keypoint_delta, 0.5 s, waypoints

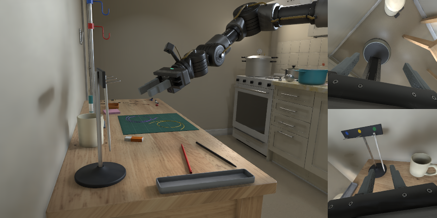R -46 93 684, -73 36 -58, -62 -1 78, 37. L 567 -48 295, 0 100 0, -77 0 64, 110. Camera 1129, 0 21 98, 100 -1 0

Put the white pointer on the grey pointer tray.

R447548431473442505481444512 L500500500
